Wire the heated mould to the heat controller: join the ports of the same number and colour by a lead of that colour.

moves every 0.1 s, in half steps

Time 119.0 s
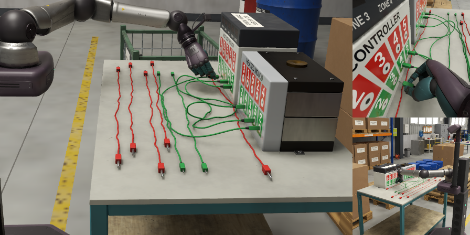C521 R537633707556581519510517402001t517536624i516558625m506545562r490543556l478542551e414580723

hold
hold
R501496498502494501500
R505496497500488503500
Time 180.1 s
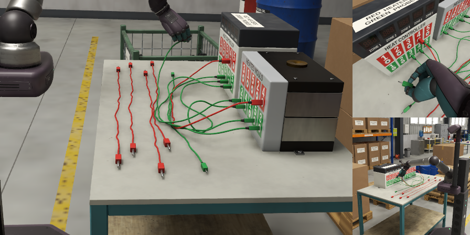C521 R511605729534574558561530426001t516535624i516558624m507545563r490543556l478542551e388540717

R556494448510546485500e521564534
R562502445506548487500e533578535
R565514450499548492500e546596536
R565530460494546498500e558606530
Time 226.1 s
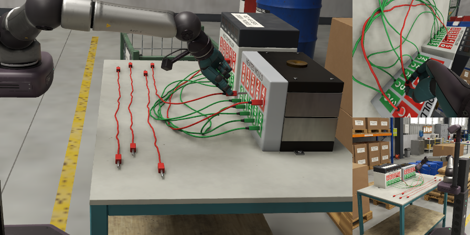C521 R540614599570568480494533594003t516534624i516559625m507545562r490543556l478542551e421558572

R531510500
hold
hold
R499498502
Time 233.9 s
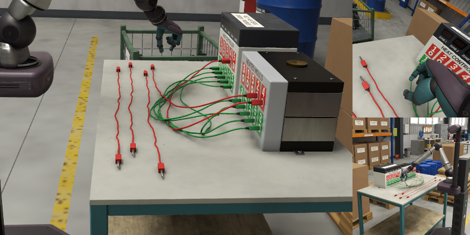C521 R492614724493597524585493552014t515526624i515567625m506544574r490540566l479539560e426512641

R455514629529536509500
R455514629528536510500
R456518627529534512500
R458526622528534513500
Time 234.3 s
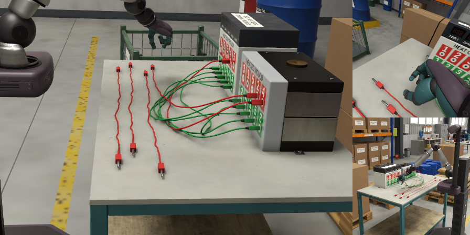C521 R485617746494591540594492532014t515526624i515567625m506544574r490540566l479539560e419511665

R463544607528534513500
R470568579525532513500
R480586551522526514500
R488586524517520511500
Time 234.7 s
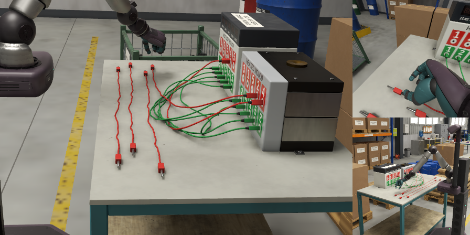C521 R481628759494584554599497515014t515526624i515567625m506544574r490540566l479539560e416518684

R495572506512516507500
R494544500
R496522499503504503500
hold
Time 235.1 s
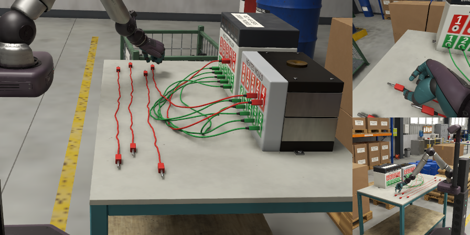C521 R480635760495582557600500509014t515526624i515567625m506544574r490540566l479539560e420523689

hold
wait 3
R498498496
R500498494
hold
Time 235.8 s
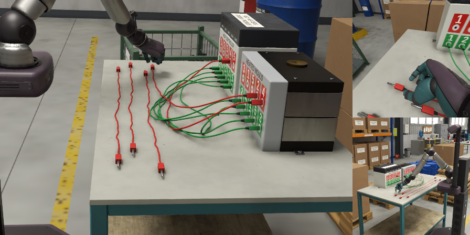C521 R480635760495582557600500509014t515526624i515567625m506544574r490540566l479539560e420523688

hold
hold
R496508515
R494518529500502500500
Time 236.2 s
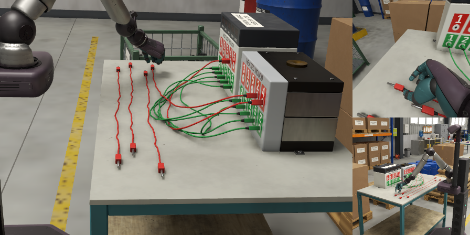C521 R481636760495582557600500509014t515526624i515567625m506544574r490540566l479539560e420523688

R493530539498504499500
R493532536
R495534525
R498530514
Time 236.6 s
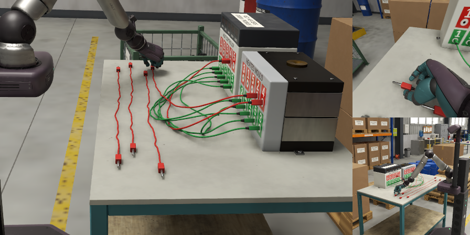C521 R480642767496582557600500508014t515526624i515567625m506544574r490540566l479539560e418528696

R498522506
hold
hold
Rt500503500i501498500
Rt500507499i501493499m500500498r500500498l500500498
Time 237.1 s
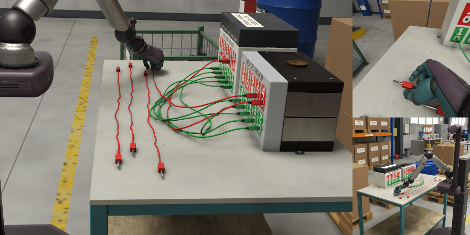C521 R480644767496582557600500507014t516527624i515567625m506544574r490540566l479539560e419530698

Rt500511498i502490498m500500497r500500497l501500497
Rt500516495i502484495m500500497
Rt501521492i503480492m500500497r500500497l501501497
Rt500516494i502484494m500500497r500500497
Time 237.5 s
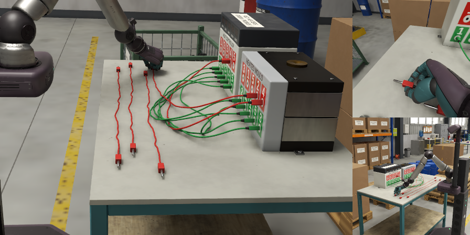C521 R480644767496582557600500508002t517535623i516559624m506544571r490540563l479539556e419531698

Rt499508498i501492498m500500497l500500498
Rt499504499i501495499m500500497r500500497l500500498
Rm500500497l500500498
Rt500507499i501492498m500500497r500501497l500501498
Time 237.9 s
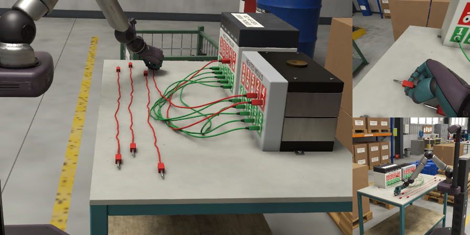C521 R480644767496582557600500508003t516534623i516560624m507544567r490540559l479540554e419531698

Rm500500497l500501498
R500496497t500510497i501490497m500500497
R500474494502504501500t500513496i502487496m500501498r500501499l500501499
R505450488502510501500t501515494i503485494l500501499
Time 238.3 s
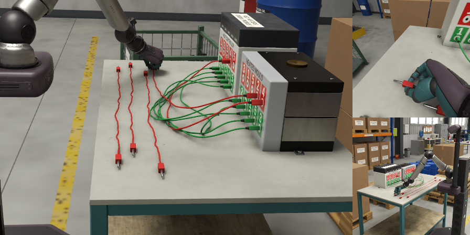C521 R480643767496582557600500507002t516535623i516560624m507544563r490541557l478541552e419530698

R512430476503522503500t500508497i501492497m500501499r499501499
R521426463502534507500r499501499
R527428455502542510500t501507498
R529430453504546514500t501509497i501491497r500501499
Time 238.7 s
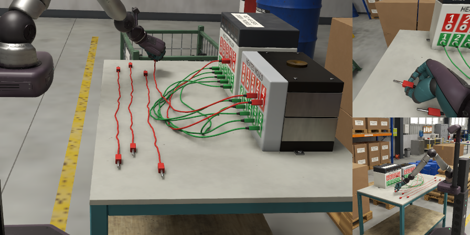C521 R483632762503582558600503491003t516534623i516560624m507545563r490542556l478542551e407524699

R530434455506544518500t501511497i502488496r500501499
R529436456506544521500t501514495i502486495e413512542
R530438458504542524500t502517494i503484494e428518539
R529440456504542524500t501509497i501491497e442522535
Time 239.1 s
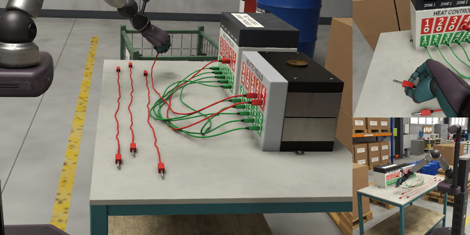C521 R488623756508580559594513470003t516534623i516559624m507545563r490543556l478542551e392525704

R529442456502542523500t501507498i501493498e460524529
R530446452502544523500
R531450450500544521500
R534454447499546520500t501508498i502491497
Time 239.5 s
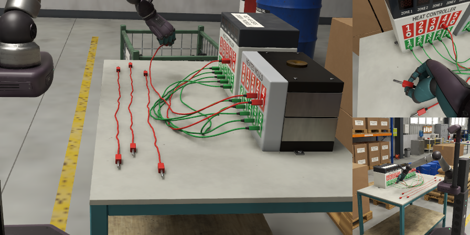C521 R494613748512581557579527446003t516534623i516560624m507545563r490543556l478542551e387528708

R536460444497546513500
R539464441495548509500
R540474440493548502500
R541482438493548496500
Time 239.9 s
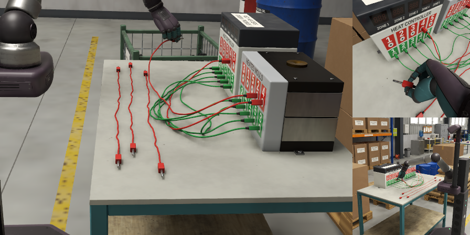C521 R501607739521583551560530426003t516534624i517559624m507545563r490543556l478542551e388533713

R541494438491546492500
R543502437492546488500
R546508436490546487500
R549514439492546485500
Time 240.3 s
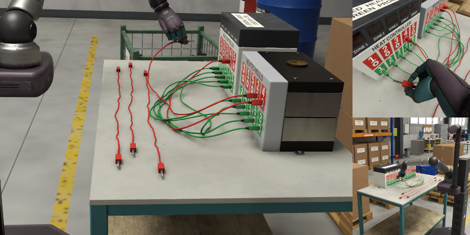C521 R509607728538584539539524411003t516534624i517559624m507545563r490543556l478542551e390542719

R558518447493544486500
R564522457493540486500
R570524475495532491500
R569524490497524495500
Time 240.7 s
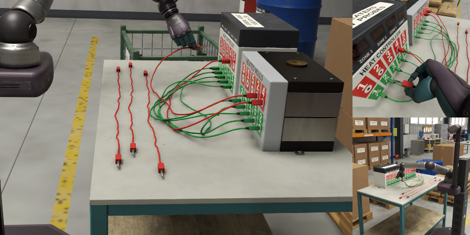C521 R520611721552582525519518403003t516534624i517559624m507545563r490543556l478542551e399555723

R565522500500518497500
R554520504501512498500
R536514504500508500500
R517506501
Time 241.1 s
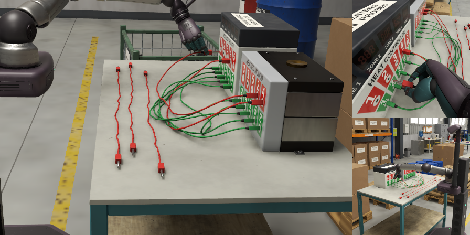C521 R530614721554582520510517402003t516534624i517559624m507545563r490543556l478542551e410562722

hold
hold
hold
R503496497500502503500
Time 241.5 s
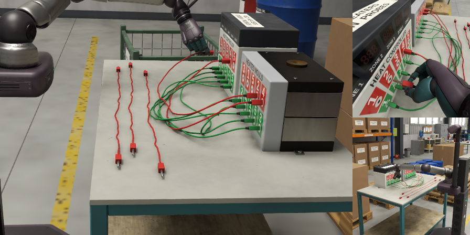C521 R531615721554582519510517402003t516534624i517559624m507545563r490543556l478542551e411562722

R507496498501502508500
R511496499t502509498
R513496500500502506500
R513496500
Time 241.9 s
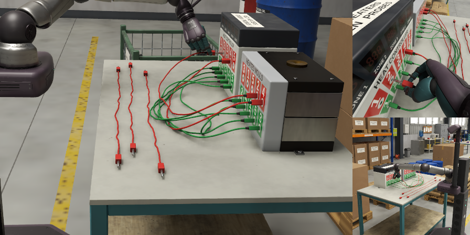C521 R533614721551584519508517402003t517534624i517560624m507545563r490543556l478542551e415562720

R513496497
R515498497
R518498500
R514498499
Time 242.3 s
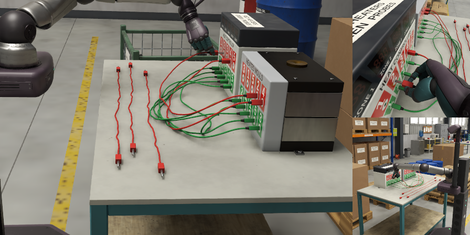C521 R536614722551584519507517402003t517534624i517560624m507545563r490543556l478542551e418563718

hold
R503498497t502510497i501490497
Rt502513496i501488496
Rt503515495i502485495
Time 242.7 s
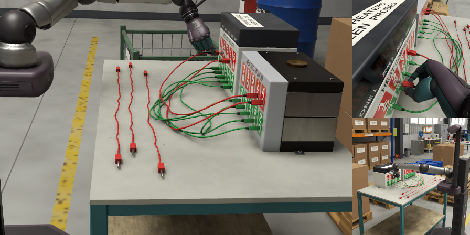C521 R536614722551584518507517402003t516534624i516559624m507545563r490543556l478542551e420564718

Rt504518493i503483493
Rt504520492i503481492
R503498500t505529486i505472486
R512496502t505531485i506470485
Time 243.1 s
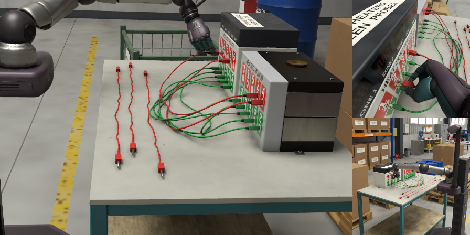C521 R537614722551584518507517402001t516536623i516559624m507545562r490543556l478542551e420564718

R519496505t506532485i507469484
R526494506
R529496509
R529494509
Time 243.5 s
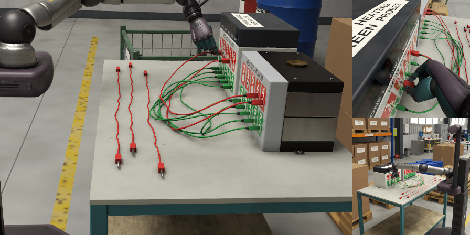C521 R539614723551584518507517402001t514537623i516560625m507545562r490543556l478542551e424565716

R534496510t505531484i507468483
R539498509
R538498508
Rt509528486
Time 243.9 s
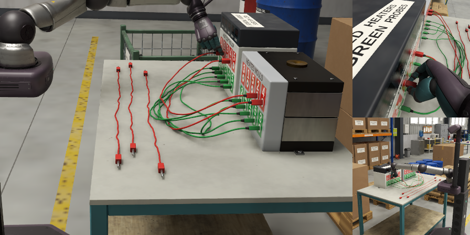C521 R543614723550585517506517402000t509539622i515562625m507545562r490543556l478542551e430567712

R512498502
R503500497
R500500494
R500500494
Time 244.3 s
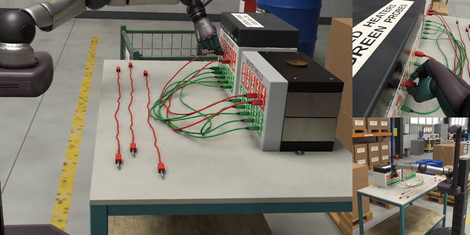C521 R543614723551584518507517402000t509539622i515562625m507545562r490543556l478542551e429567713

R501500496
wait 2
Rt507524489i505473488
Rt503510497i502489497
Rt500499500i500501500
Rt500497500i499503500
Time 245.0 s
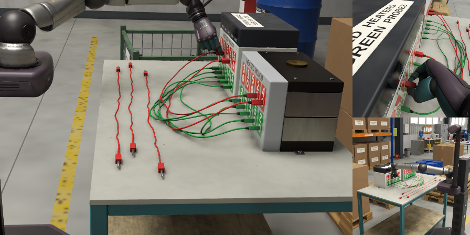C521 R543614723551584518507517402003t509536623i516562625m507545562r490543556l478542551e428566714

Rt500496500i499505500
Rt503491501i500506500m500500502r500499502l500499501
Rt505490501i500504500m500499507r500498506l501498505
Rt505494501i500501500m500499506r500499505l500499504
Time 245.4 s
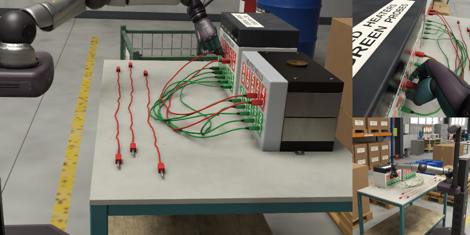C521 R544614723551584518507517402014t513527623i515568625m507544567r490541559l478540554e428567713

Rt503498501m500500506r500499503l500499503
Rm499501504r500498503l501498503
R495496496r500498504l501498503
R480484493m500500502r500499503e478494513
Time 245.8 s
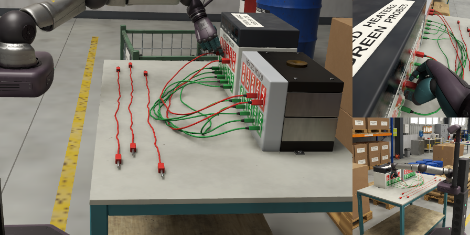C521 R543614723551584519508517402015t514526624i515568625m506545571r490539564l479538558e428566714

R459466489500498500500m500500502r500500502
R432448485500490497500r500501501l500501501
R413438482500480497500m500500502r500501501
R400442482498468496500r500501501
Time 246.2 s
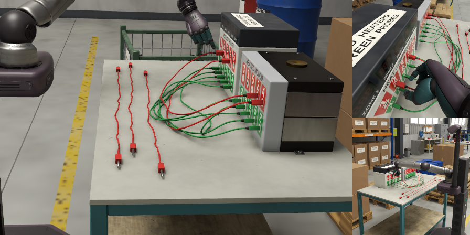C521 R533606721551583522515517403015t514526624i515568625m506544573r490540565l478539559e416559719

R396452484497460495500m500499501l500500501
R400472492497454495500
R406488500497452495500e387430491
R415504507497452495500
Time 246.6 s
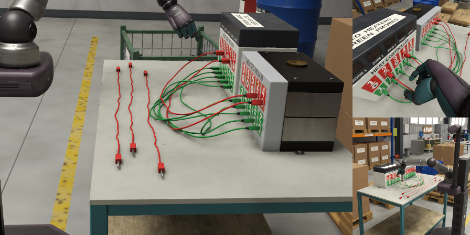C521 R517601721546582534540515410014t514526624i515567625m506543574r490540566l478539560e394545719

R422514513497450495500
R425522518497450495500
R428524521497450495500
R428528523497450495500
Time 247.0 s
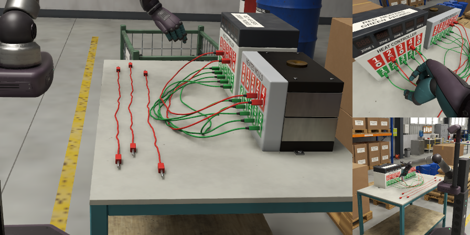C521 R504605724537581545565512425014t514526624i515567625m506543574r490540566l478539560e382534714

R431528523498450493500
R431530523500450494500
R431530523500450494500
R431530523497450495500
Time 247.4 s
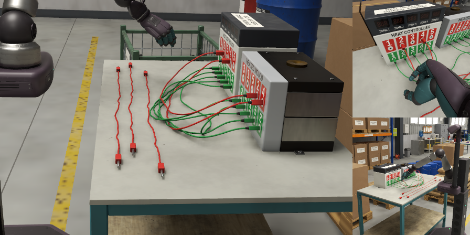C521 R494609728527581552582509443014t514526624i515567625m506543574r490540566l478539560e381521702

R433530524497450495500
R435534524497450495500
R438536524500450494500
R444542521500450494500
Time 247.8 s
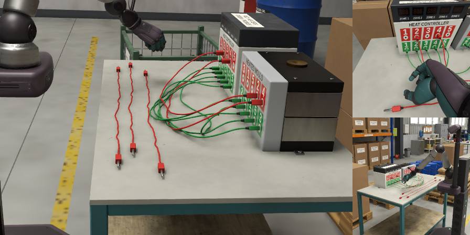C521 R482617733513582557596505472014t514526624i515567625m506543574r490540566l478539560e390511687

R449546520500450494500
R463562516498448493500
R476576513500450494500
R486578507501456496500e616536477
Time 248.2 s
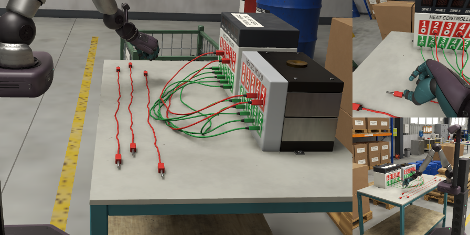C521 R476627735500582557600500500014t514526624i515567625m506543574r490540566l478539560e408511677

R492568504501466498500
R494546500501478498500
hold
hold
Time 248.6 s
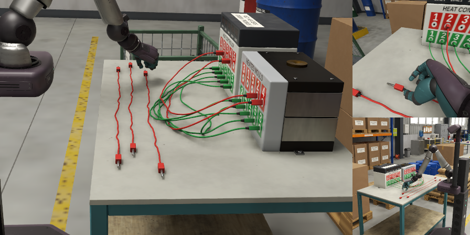C521 R475635736493582557599499513014t514526624i515567625m506543574r490540566l478539560e420516676

hold
hold
hold
R497510513499502502500
R497522529
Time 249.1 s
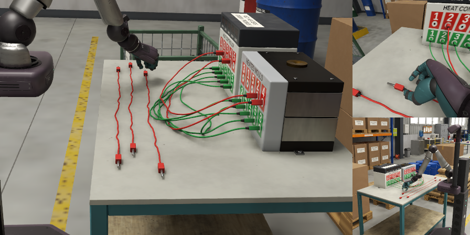C521 R475636737493582557599500512014t514526624i515567625m506543574r490540566l478539560e421516676

R495534537
R496536536500502500500
R495536525
R497532516
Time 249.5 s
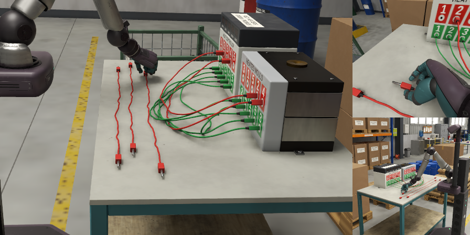C521 R474642743493582557599500511014t514526624i515567625m506543574r490540566l478539560e422521683

R498522506
hold
hold
hold
R497504500t499504500i500496500
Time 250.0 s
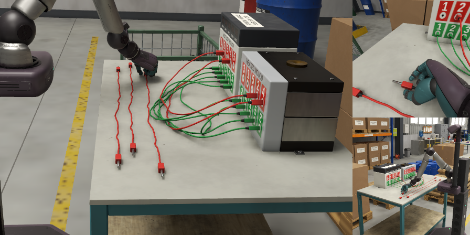C521 R474644743494582557599500511014t516527624i515567625m506543574r490540566l478539560e423523685

hold
Rt499505500i500495500
Rt499505500i500495500
Ri500495500
